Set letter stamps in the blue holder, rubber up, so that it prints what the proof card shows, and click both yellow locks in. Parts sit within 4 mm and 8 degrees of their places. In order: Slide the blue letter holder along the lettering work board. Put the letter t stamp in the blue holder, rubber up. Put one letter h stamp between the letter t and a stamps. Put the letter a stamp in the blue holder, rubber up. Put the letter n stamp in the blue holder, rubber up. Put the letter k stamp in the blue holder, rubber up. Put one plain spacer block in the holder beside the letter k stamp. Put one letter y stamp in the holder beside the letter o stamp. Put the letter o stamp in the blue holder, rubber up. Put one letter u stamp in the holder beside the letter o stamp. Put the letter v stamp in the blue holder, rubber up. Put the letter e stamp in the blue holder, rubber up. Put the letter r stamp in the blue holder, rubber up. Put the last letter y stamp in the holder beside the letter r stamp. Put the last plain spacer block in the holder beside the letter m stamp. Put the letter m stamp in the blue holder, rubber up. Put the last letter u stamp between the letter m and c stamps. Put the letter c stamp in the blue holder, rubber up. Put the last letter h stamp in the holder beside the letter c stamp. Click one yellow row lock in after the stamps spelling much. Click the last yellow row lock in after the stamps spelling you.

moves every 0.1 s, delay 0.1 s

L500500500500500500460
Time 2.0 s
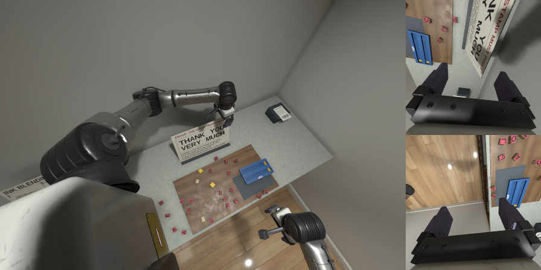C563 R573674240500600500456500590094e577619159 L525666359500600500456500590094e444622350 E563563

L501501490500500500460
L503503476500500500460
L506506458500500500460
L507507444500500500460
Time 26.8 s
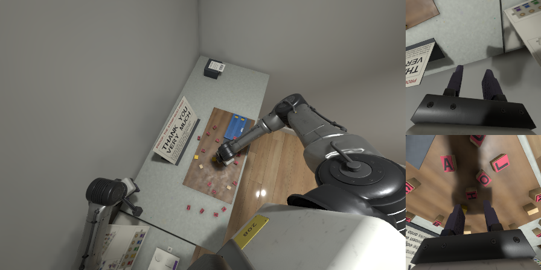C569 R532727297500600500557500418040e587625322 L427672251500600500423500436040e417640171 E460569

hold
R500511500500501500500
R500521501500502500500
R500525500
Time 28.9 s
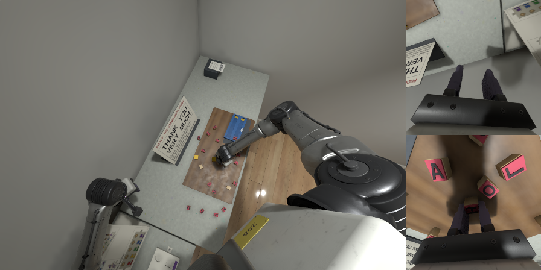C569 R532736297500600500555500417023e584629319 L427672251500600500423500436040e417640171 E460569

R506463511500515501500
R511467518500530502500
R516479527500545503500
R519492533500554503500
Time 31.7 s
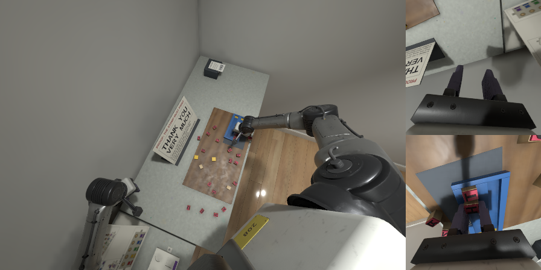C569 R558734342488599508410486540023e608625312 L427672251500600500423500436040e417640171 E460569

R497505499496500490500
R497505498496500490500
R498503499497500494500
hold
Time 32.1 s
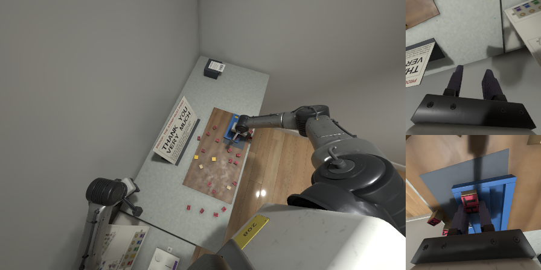C569 R558736341501600502409500541023e603627313 L427672251500600500423500436040e417640171 E460569

hold
R500500500500500500517
hold
hold
hold
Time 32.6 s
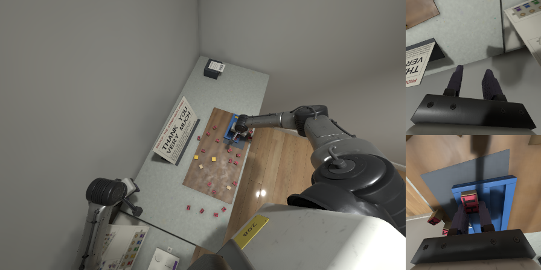C569 R558736341501600502409500541033e603628313 L427672251500600500423500436040e417640171 E460569

hold
hold
R500498500
R500485499
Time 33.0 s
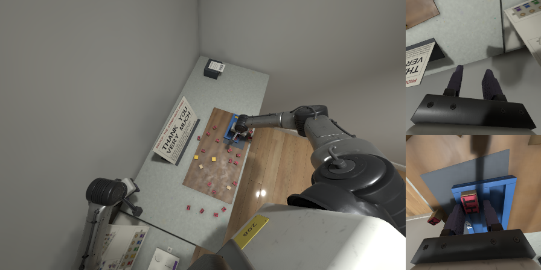C569 R557735341501600502409500541040e603627313 L427672251500600500423500436040e417640171 E460569

R498471497500497500500
R491467484500482500500
R480474468499465500500e508484508
R472487455498452500500e497495506
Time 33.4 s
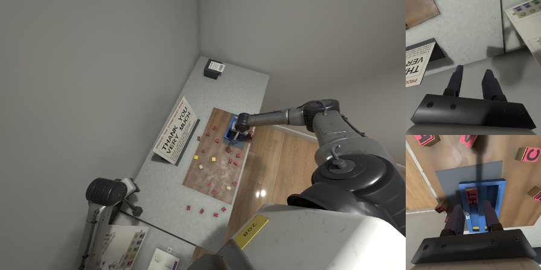C569 R554724334501600502401500516040e609620316 L427672251500600500423500436040e417641171 E460569

R470498453498448500500e488505504
R475510460498456500500
R482516472499469500500
R491512486500484500500
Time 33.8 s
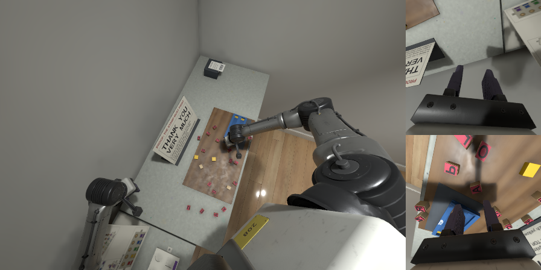C569 R543725322500600500410500456040e602623319 L426671254500600500423500436040e416640175 E460569

hold
hold
hold
R500511500
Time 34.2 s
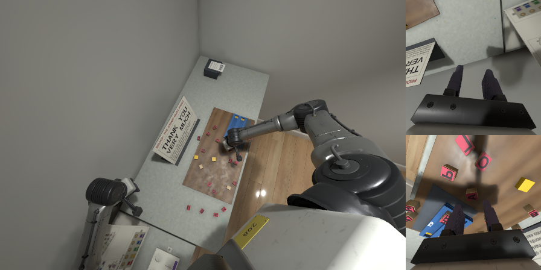C569 R543727317500600500413500451040e602625316 L427671251500600500423500436040e417640171 E460569

R501521501
R500525500
R500522501500501500500
R500514500
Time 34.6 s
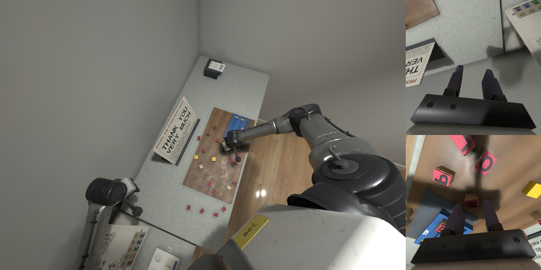C569 R542737321500600500412500452040e597629316 L426671254500600500423500436040e416640175 E460569

hold
hold
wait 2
R501500500500500500460
hold
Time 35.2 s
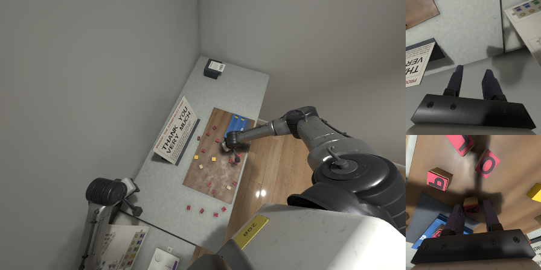C569 R542737321500600500412500452040e597630316 L426671254500600500423500436040e416640175 E460569

hold
hold
hold
hold
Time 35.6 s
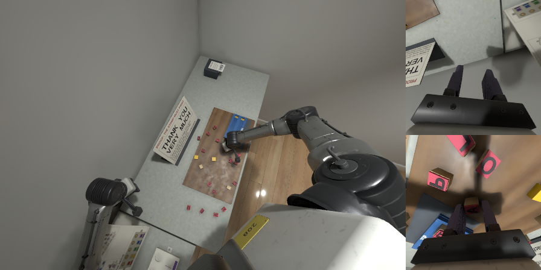C569 R542737321500600500412500452024e597630316 L426671254500600500423500436040e416640175 E460569

hold
hold
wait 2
R499487500
R500473502500501500500
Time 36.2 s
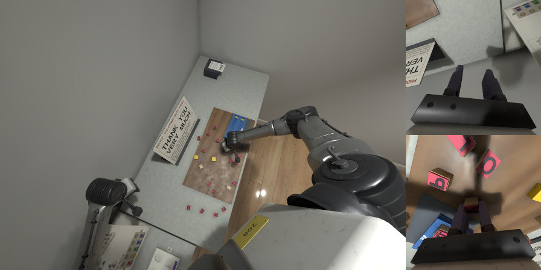C569 R542737320500600500412500452023e598629316 L426671254500600500423500436040e416640175 E460569

R505464510500508501500e519476511
R512465519501517503500e524473510
R520477533501530505500
R526491544501540507500
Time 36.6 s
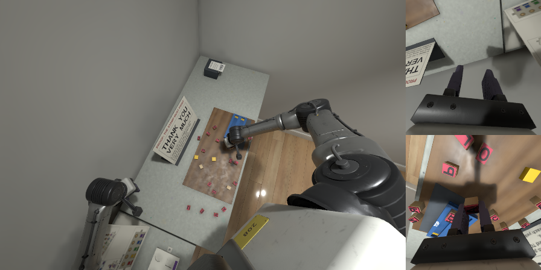C569 R546723323497600501405498468023e608620317 L427672251500600500423500436040e417641171 E460569

R529501549500544508500
R528506547500542508500
R522511536500532507500
R514515523500521505500
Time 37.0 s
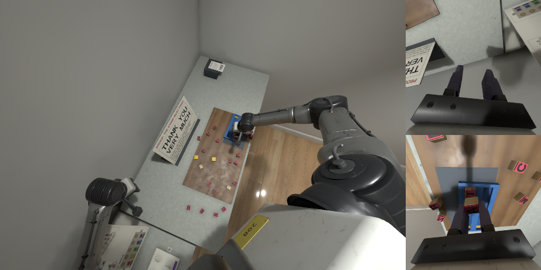C569 R558724347487599506406486532023e612617318 L426671254500600500423500436040e416640175 E460569

R506511510500510502500
hold
R500500501500500500500
hold
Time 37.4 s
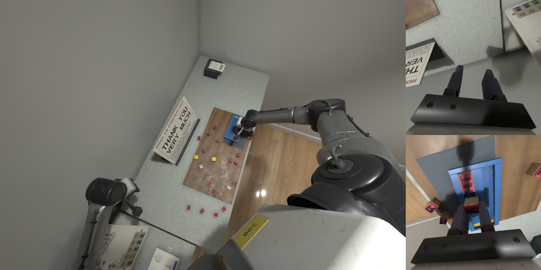C569 R560727350486599507410484541023e611619317 L426671254500600500423500436040e416640175 E460569

hold
R500506498501500500500
R499511498502500499500
R499512497
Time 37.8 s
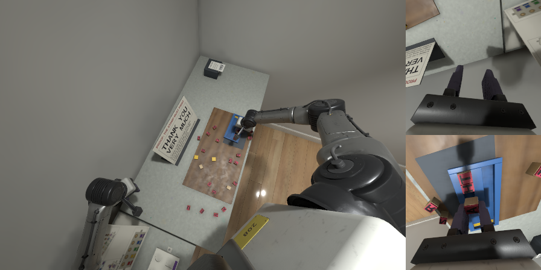C569 R559729350486599508410484541023e610621316 L426671254500600500423500436040e416640175 E460569

R499510499
R501507500
R500505500
R500504499
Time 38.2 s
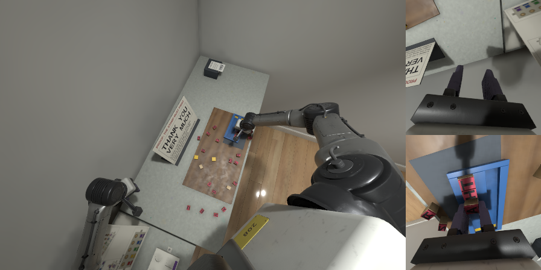C569 R559732349487599508410484540023e608623316 L426671254500600500423500436040e416640175 E460569

R501503499
R501503499499500497500
R500504500497500493500
R498505499495500490500e483504506
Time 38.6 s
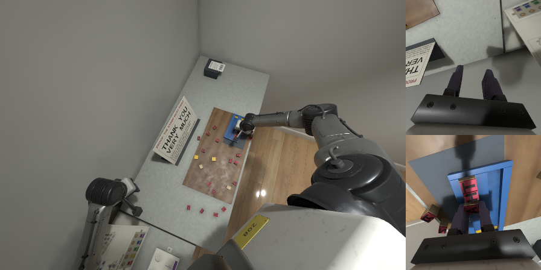C569 R560733349489599507409487541023e606625316 L426671254500600500423500436040e416640175 E460569

R497505498495500490500
hold
R499501499499500498500
hold
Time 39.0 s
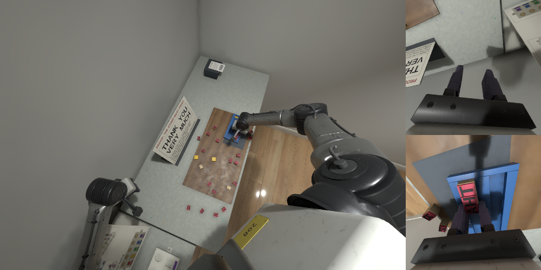C569 R559736345501600502409500541023e602627314 L427672251500600500423500436040e417641171 E460569

hold
R499501500500500500517
hold
hold
hold
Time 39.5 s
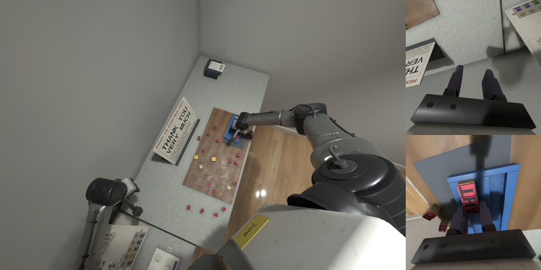C569 R559736345501600502409500541039e601627314 L427672251500600500423500436040e417641171 E460569

R501499500
R501499500
R500498500
R500488500
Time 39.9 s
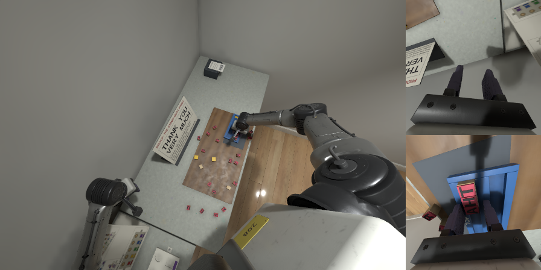C569 R559736345501600502409500541040e602627314 L427672251500600500423500436040e417640171 E460569

R502477500500499500500
R509469502500490500500
R516469503499478500500
R525480505499464500500
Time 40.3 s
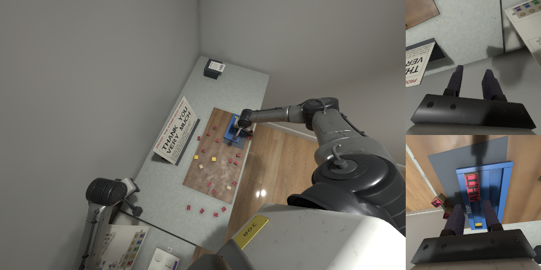C569 R564723346500600502402500520040e610618317 L427672251500600500423500436040e417640171 E460569

R531493506499455500500
R534502506498453500500
R532505507498455500500
R525510506499465500500
